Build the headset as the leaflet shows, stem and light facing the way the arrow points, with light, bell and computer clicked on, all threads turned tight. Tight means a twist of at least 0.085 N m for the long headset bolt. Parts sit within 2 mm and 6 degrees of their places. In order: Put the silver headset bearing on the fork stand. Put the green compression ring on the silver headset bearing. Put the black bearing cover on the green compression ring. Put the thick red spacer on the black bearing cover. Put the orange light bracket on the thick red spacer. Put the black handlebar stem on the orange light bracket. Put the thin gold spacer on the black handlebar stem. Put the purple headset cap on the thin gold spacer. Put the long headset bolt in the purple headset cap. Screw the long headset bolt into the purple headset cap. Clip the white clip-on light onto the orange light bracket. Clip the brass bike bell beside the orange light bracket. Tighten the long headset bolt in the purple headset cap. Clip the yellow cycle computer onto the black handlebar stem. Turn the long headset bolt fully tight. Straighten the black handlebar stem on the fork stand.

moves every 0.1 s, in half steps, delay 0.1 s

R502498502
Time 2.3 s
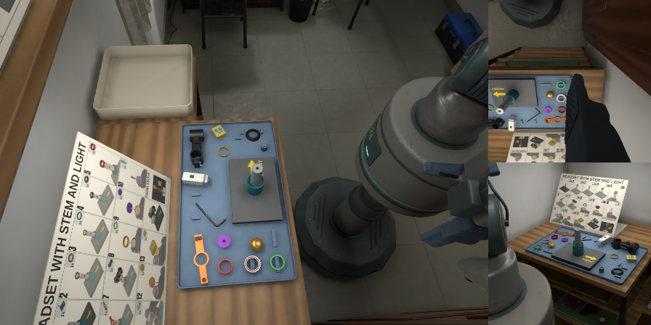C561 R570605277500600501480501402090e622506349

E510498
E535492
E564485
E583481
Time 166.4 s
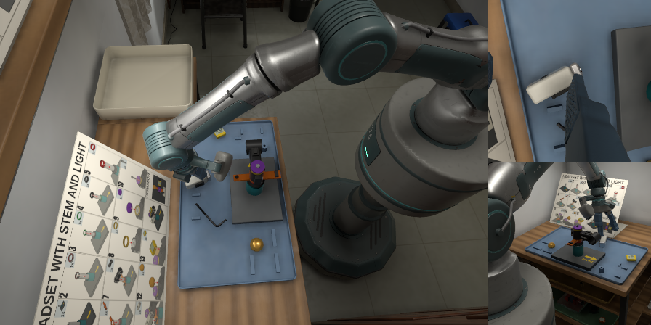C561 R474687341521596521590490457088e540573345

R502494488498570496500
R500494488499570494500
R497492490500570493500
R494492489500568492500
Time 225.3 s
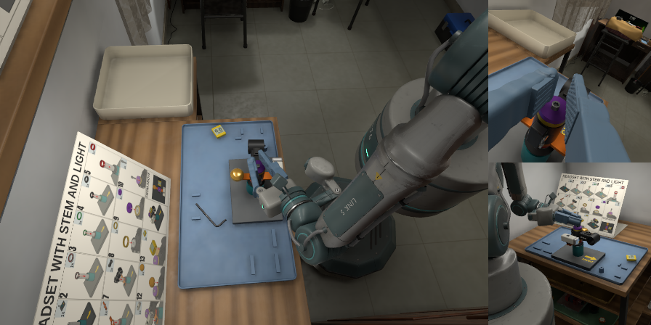C561 R511656340457526587589493546015e569552309

R498510499
R498506499500500500491
R500502500
hold
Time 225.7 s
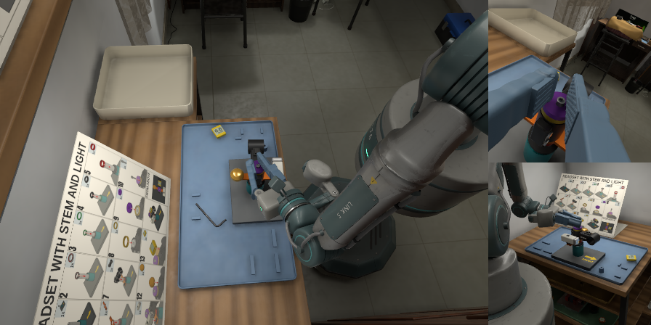C561 R510657339457526587589493546013e568553309

hold
hold
hold
R504498504500502500500
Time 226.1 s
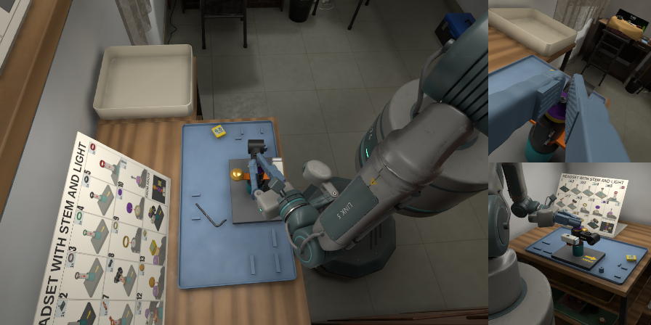C561 R510658339457526587589493546007e568553309

R505498504500510500500
R506498505500522500500
R508498506498534499500
R511498504498542499500
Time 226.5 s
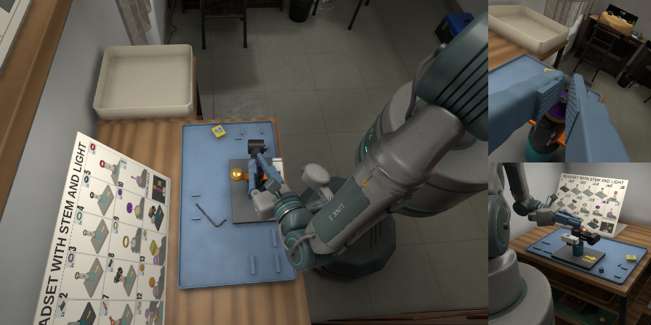C561 R511658339470526592594493533007e566556309

R511498505500546502500
R512498505500546502500
R512498504500546500500
R512498503500544500500
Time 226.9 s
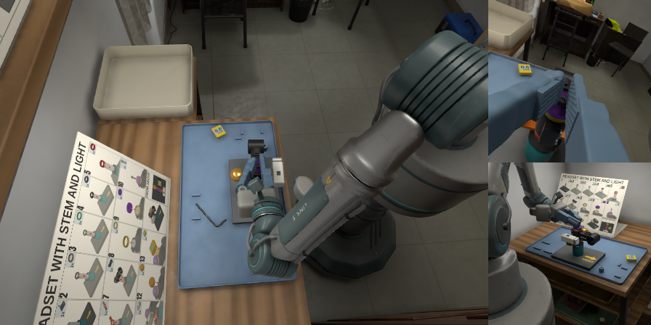C561 R512658339502526596600493499007e559564311

R511498504500538500500
R511498503500528500500
R510498503501516502500
hold
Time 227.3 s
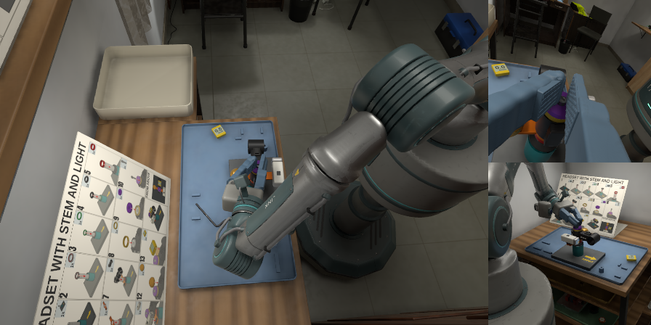C561 R513658339523526594597493478007e554570314

hold
R506498504502500499508
hold
R506498504
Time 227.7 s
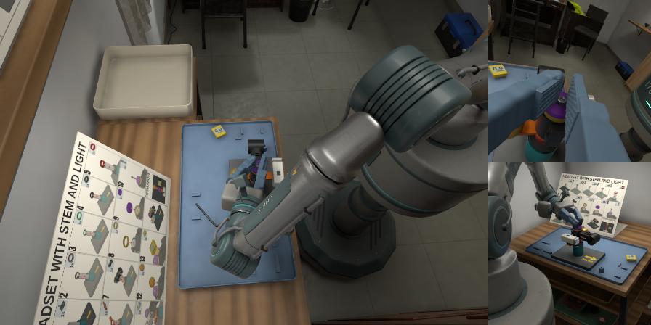C561 R514658339523526594597494478015e554570314

hold
hold
R502494501498494501500
R502490501498486501500
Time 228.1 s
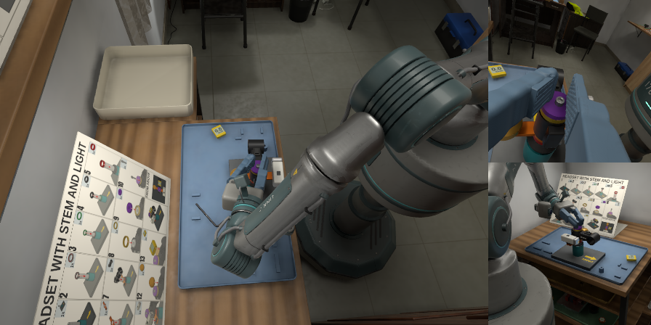C561 R514657339522526594598494479015e555570314

R501490504500472500500
R498494505500458500500
R495496503500450500500
R494496503500448500500
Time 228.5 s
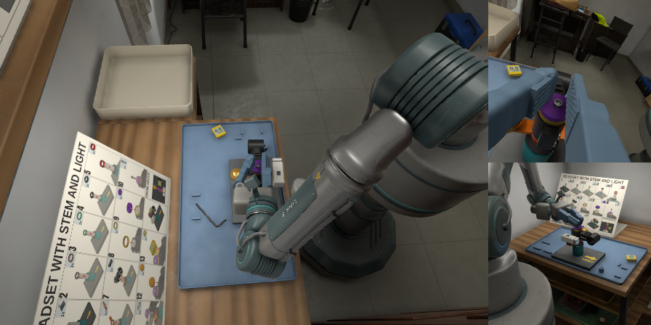C561 R513656340495526596600493507015e561561311

R494496504500446502500
R494496503500448502500
R496496501500452500500
R496498499498460499500
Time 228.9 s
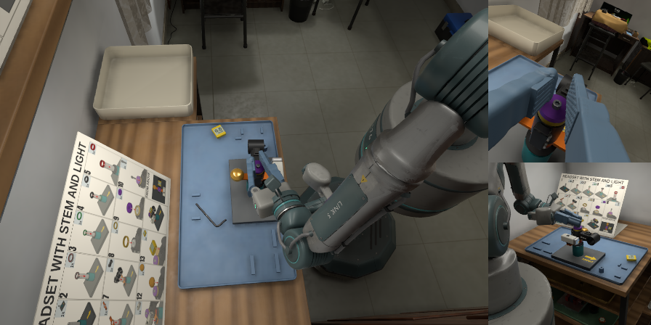C561 R511656340456526586588493547015e568553309

R496504498498474499500
R496506498500490500500
R498506499
R500500500500500500491
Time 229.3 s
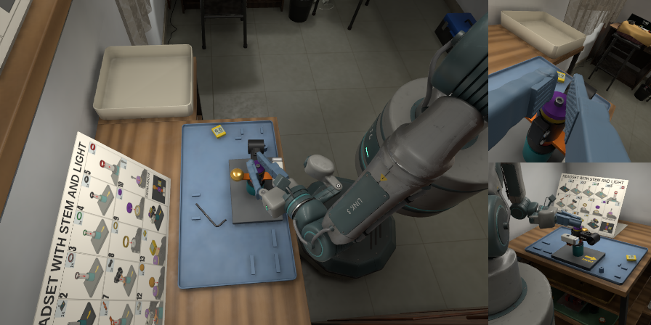C561 R510658339450526583584493553015e570552309

hold
hold
hold
hold
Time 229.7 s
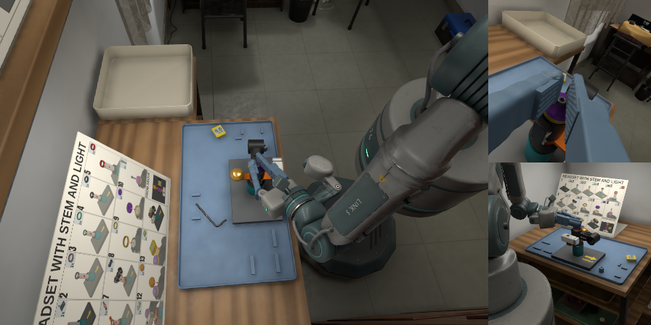C561 R510658339450526582584493554009e570551309

hold
R503498504500502500497
R505498503500510500500
R507498504499520502500
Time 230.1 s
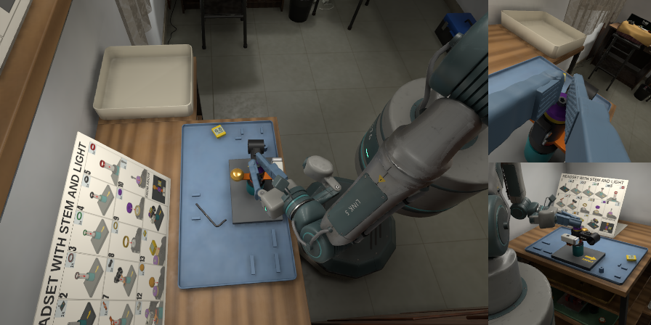C561 R510658339452526584586493551008e569552309

R509498504499530502500
R511498505500538500500
R511498504500542500500
R512498503500542500500
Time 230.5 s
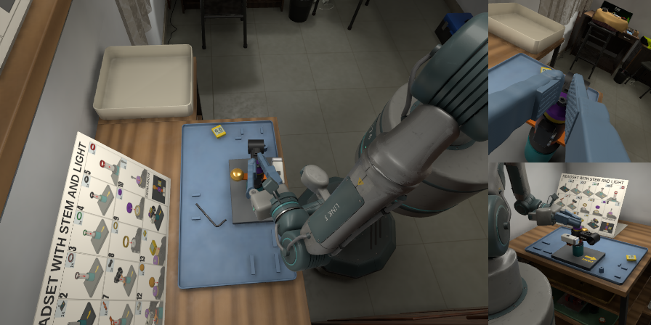C561 R511658339475526593596493527008e565557309

R511498504500542500500
R512498503500542500500
R512498502500540500500
R512498501500540500500
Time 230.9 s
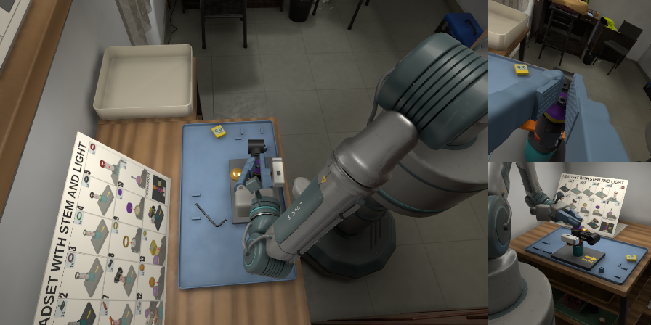C561 R513658339505526596600493497008e558565311

R510498502500534500500
R511498502500524502500
R509498502501512502500
hold
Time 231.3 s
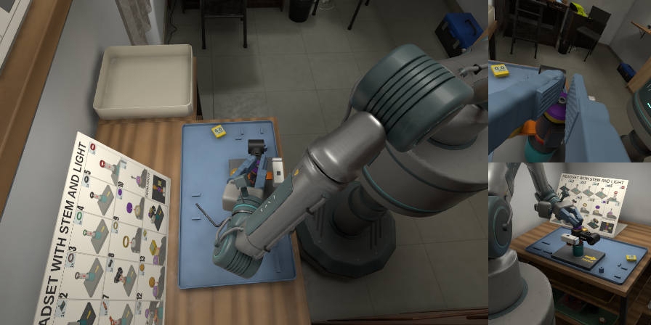C561 R513658339522526594597494478008e554570314

hold
hold
R507498502500500500522
hold
R505498502
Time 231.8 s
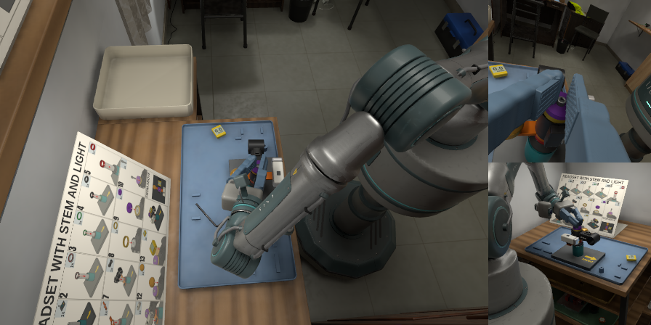C561 R514657339523526594597494478024e554570313

hold
R500498504
R502496506503494501500
R503494508505484502500
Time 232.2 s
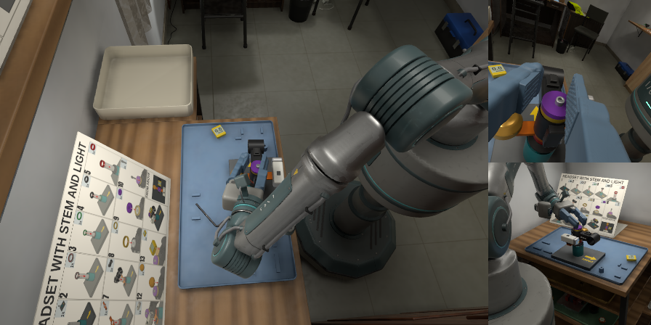C561 R514658339521525594598494480030e555570313

R500494510507470505500
R495494514512460507500
R494496515512456507500
R493496514513456505500
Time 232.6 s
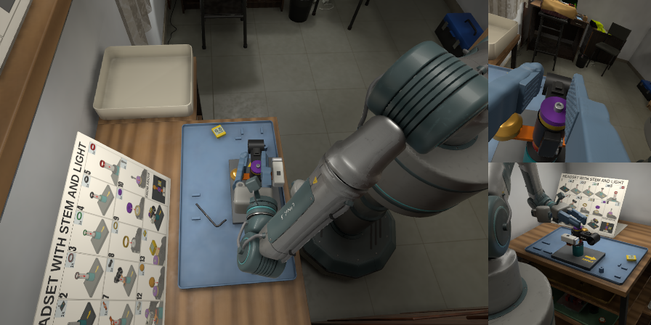C561 R513657342495518598600498505030e559565310

R495494510510464505500
R497496508507476505500
R495498505503488503500
R494498500
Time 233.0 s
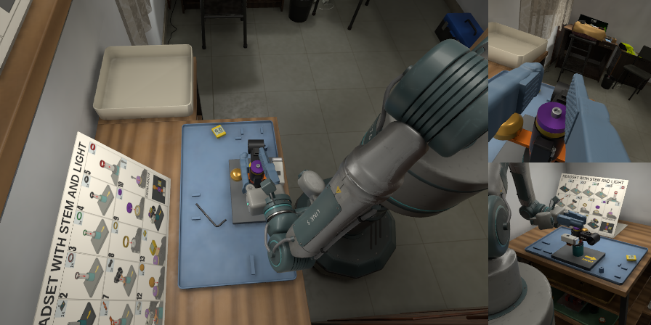C561 R511657343476512596597500525030e562564308

R498498487
R507496473
R510496463
R510498463
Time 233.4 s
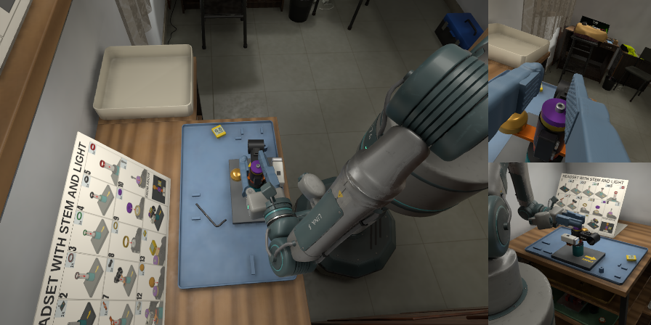C561 R512657339476512596597500524030e563565306

R510498476
R511496493
R506496515
R500498532
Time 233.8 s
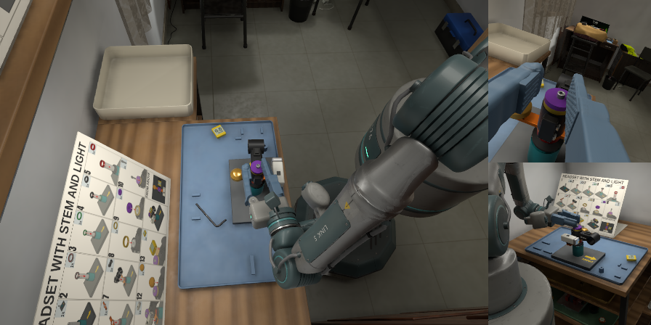C561 R513657337476512596597500525030e564565305

R495498539
R494498536
R491498520
R492496504
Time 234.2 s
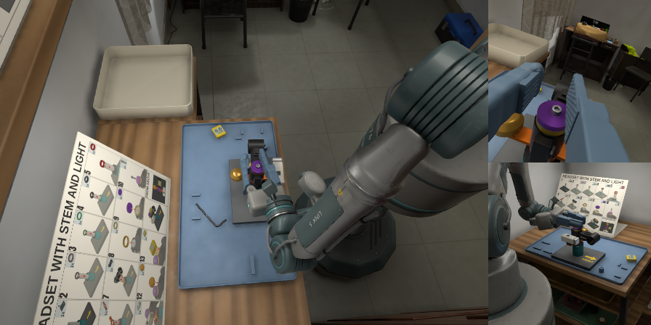C561 R511657343476512596597500525030e562564308

R501496485
R507498473
R511498468
R512500466
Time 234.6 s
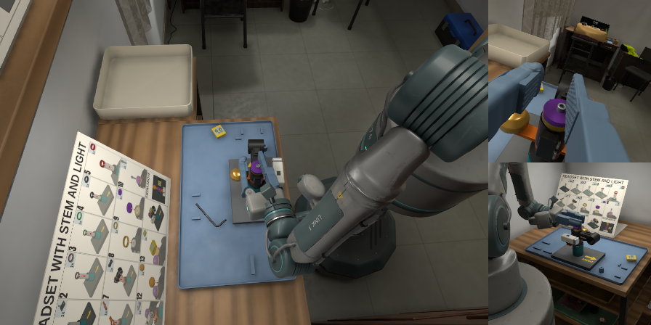C561 R511656339476512596597500524030e563565306

R513500475
R512498489
hold
hold
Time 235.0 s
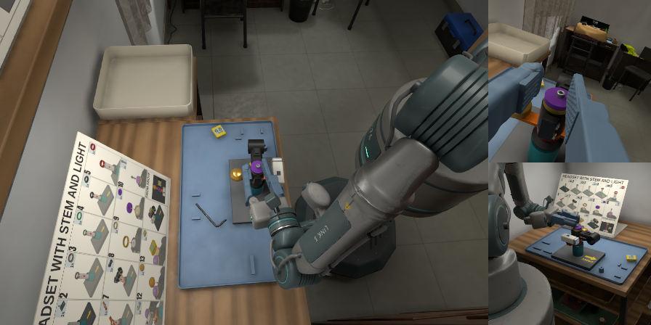C561 R513657336476512596597500524030e564565304

hold
hold
R501496504497492497485
R499496508494484494500
R498496514490474491500
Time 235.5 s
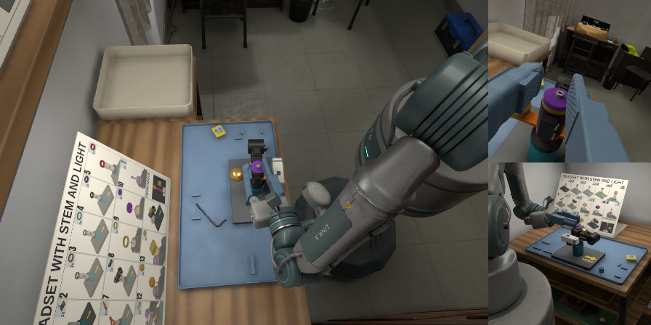C561 R513657336472514595596499528030e566562305

R492496516488466489500
R491496517488466488500
R492498512490472490500
R496502506495484494500
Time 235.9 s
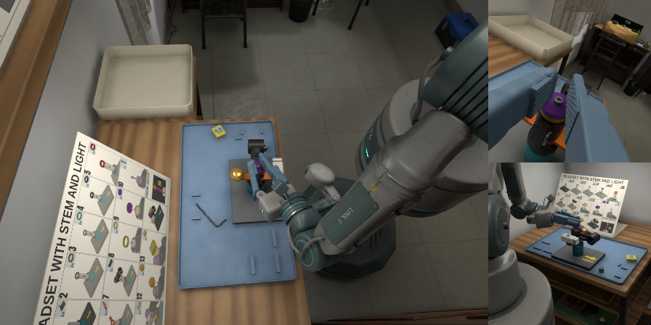C561 R511656339452525584586494551015e570552309

R497506500
R498504499
R500500500500500500491
hold
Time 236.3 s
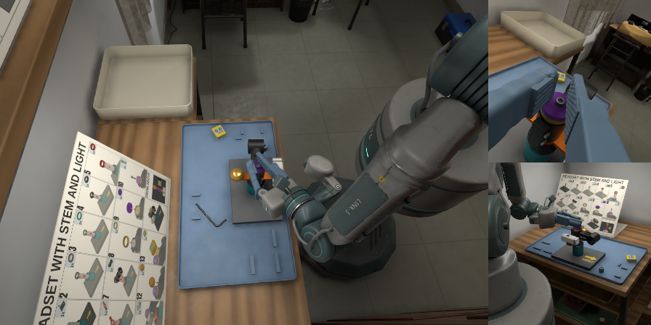C561 R510658339450526583584493553015e570552309

hold
hold
R505498503500502500500
R507498504500510500497
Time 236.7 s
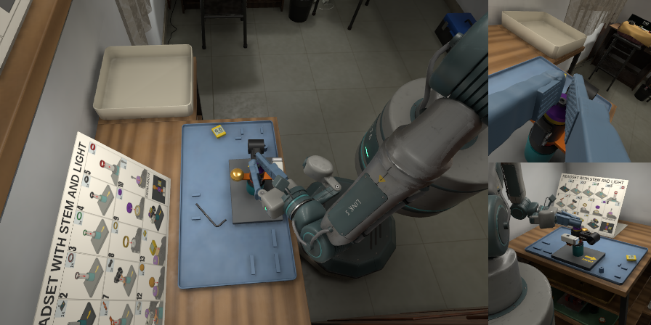C561 R510658339450526583584493553007e570552309

R507498504500520500500
R509498504500530500500
R511498505500538500500
R511498504500542500500
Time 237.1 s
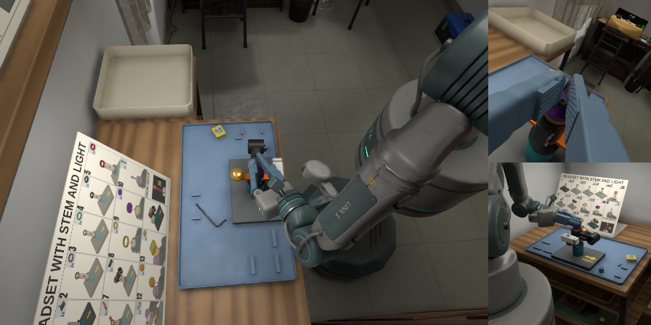C561 R510658339464526590592493539007e566556309

R513498504500542500500
R514498503500542500500
R514498501500542500500
R514498502500542500500
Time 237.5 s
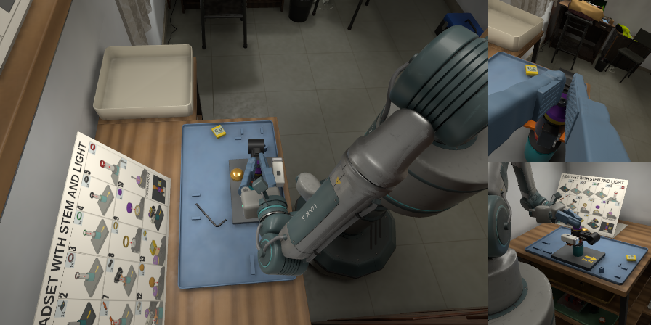C561 R512658339497526597600493505007e560563311

R512498501500540500500
R512498500500534500500
R511498502500524500500
R509498501500514500500
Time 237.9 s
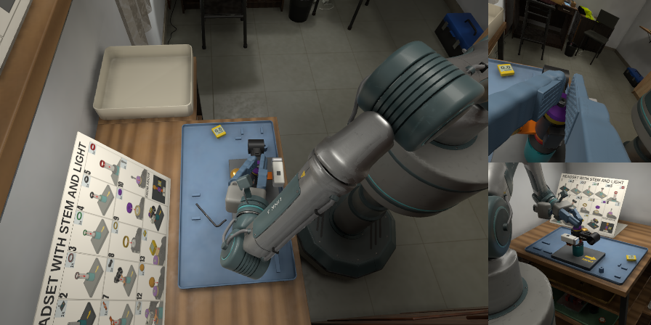C561 R513658339520526595598493482007e555570313

hold
hold
hold
hold
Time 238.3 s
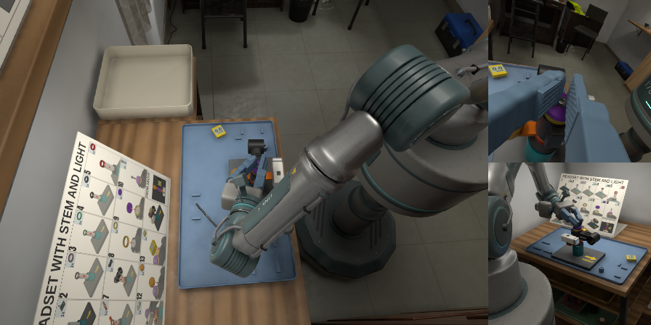C561 R513658339523526594597493478007e554570314

hold
R507498501500500500508
hold
hold
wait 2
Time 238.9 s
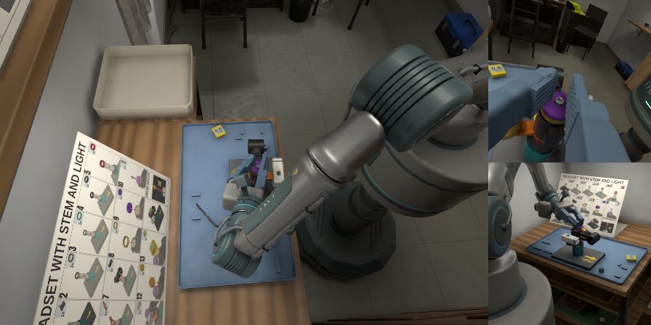C561 R514658339523526594597494478015e554570314

hold
hold
hold
R501494504500492500500
R501490504500484500500
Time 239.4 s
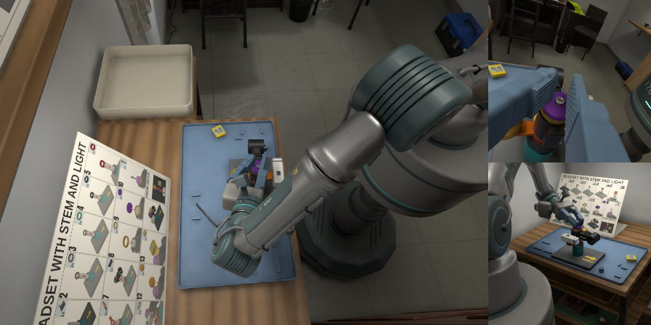C561 R514658339521526594598493480015e555570314

R501490504500470500500
R497494505500456500500
R495496505500448500500
R494496505500448502500
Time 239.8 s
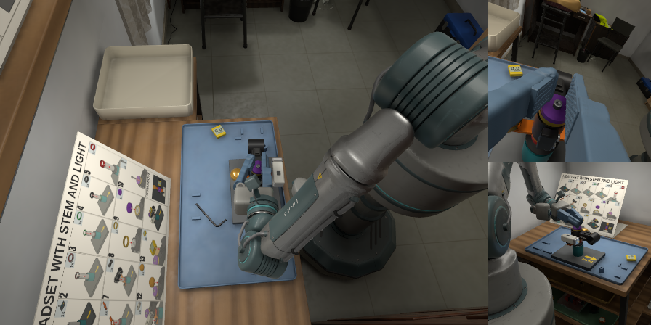C561 R513657340494526596599493508015e561561311

R494496502500448502500
R494496501500450500500
R496496501498454499500
R496498500498460499500
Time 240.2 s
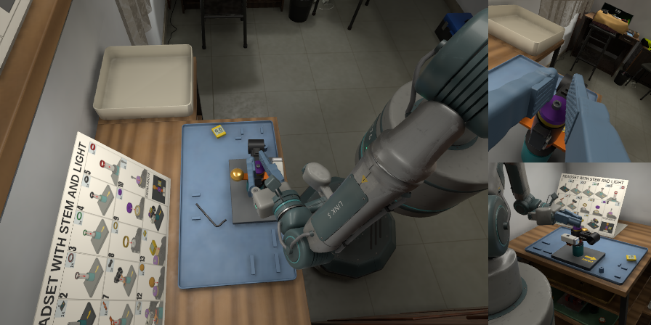C561 R511656340459526588590493543015e569552309

R496504499500476500500
R496506498
R496506498500498500500
R499500502499500502485
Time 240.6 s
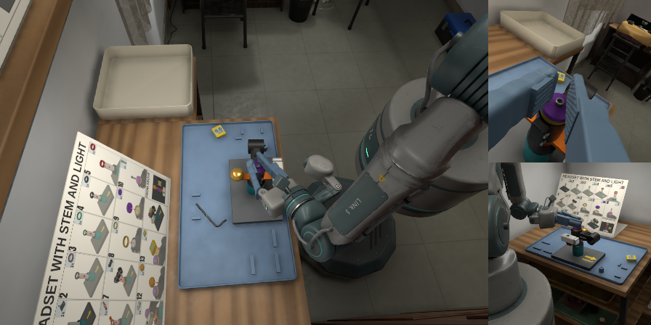C561 R510658339450526583584493553014e569552309

hold
hold
hold
R503498502
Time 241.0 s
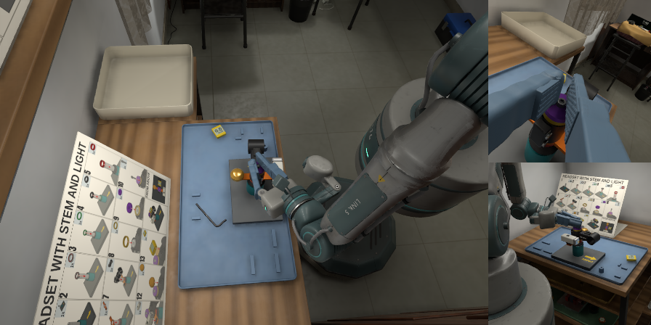C561 R510658339450526583584494553008e569552309

R505498503500510500500
R507498504500520500500
R510498503498530499500
R510498503498538499500
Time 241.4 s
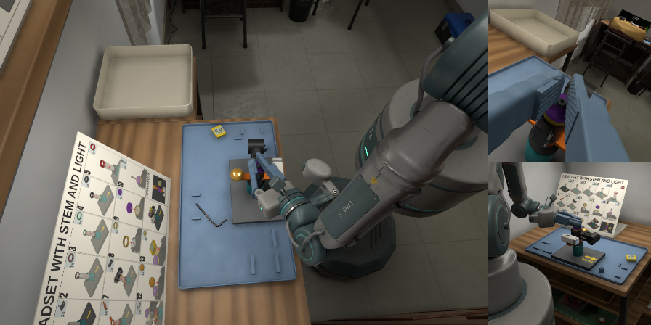C561 R510658339461526588591494542008e568554309

R512498502500542500500
R512498503500542500500
R510498502500540500500
R510498501500540500500
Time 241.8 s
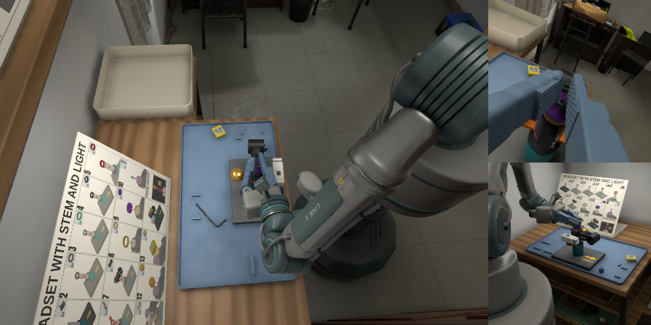C561 R512658340490526596599493512008e562561310

R510498500500540502500
R510498500500540502500
R510498499498534500500
R508498499498524500500
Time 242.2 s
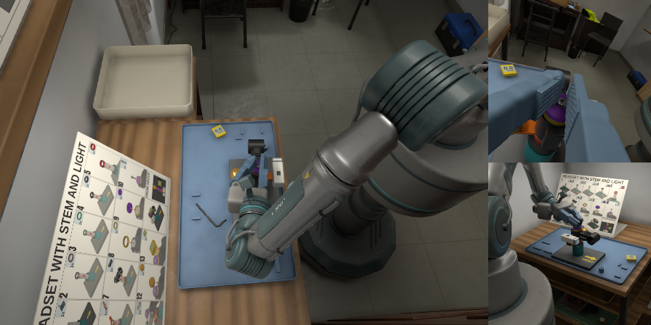C561 R513658339518526595598493484008e555569313

R506498498500512500500
R504498501500504500500
hold
hold
R504498501500500500522
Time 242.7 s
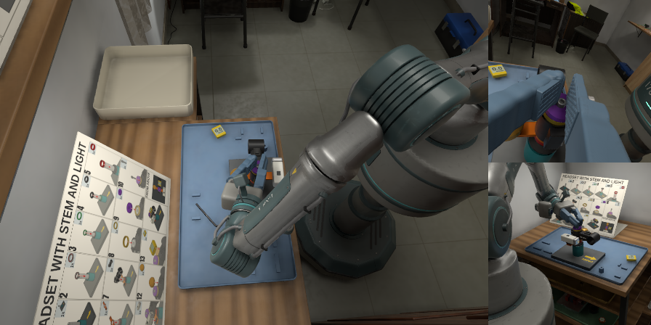C561 R513658339523526594597493478008e554571314

hold
hold
hold
hold
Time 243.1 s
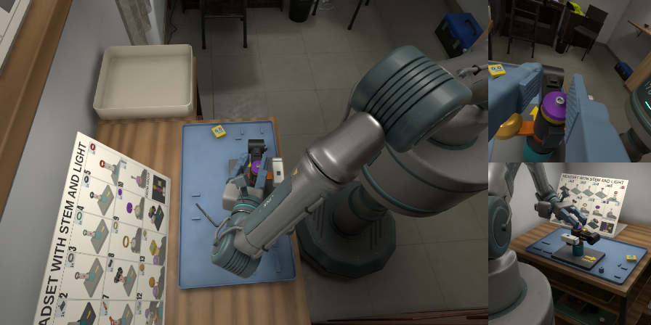C561 R514658339523526594597493478030e554571314

hold
R503496503501496502500
R504496505503490503500
R503494510505480505500
R498494512509466505500
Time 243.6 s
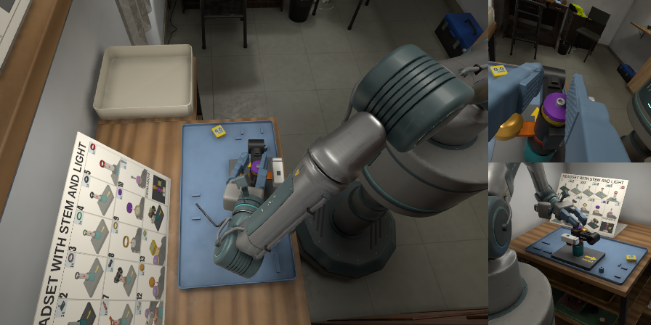C561 R514658340518524595598494483030e556569313

R495494515513456507500
R493496516513454507500
R493496514512460505500
R493498510510470505500
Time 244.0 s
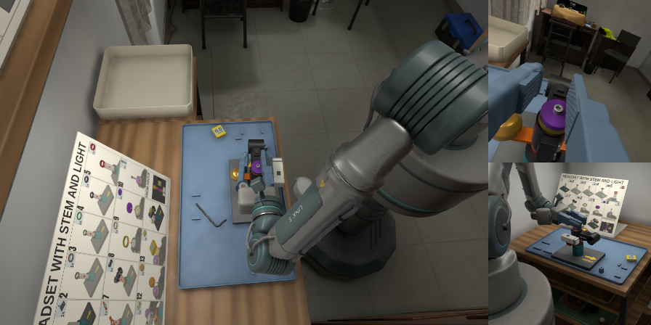C561 R512657343487516598599499513030e561564309

R495498505506482503500
R493498502502492501500
R496496492
R502496480
